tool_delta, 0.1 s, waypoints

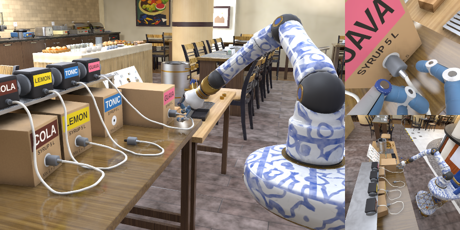R 29 393 1413, -59 66 46, 74 67 -1, 47, tips 0 28 103, 29 17 147, -29 17 147. Base. Camera 1252, 0 28 96, 100 0 0

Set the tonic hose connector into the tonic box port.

R498487482499500501501t500500499i500500500m500500500 B500500501
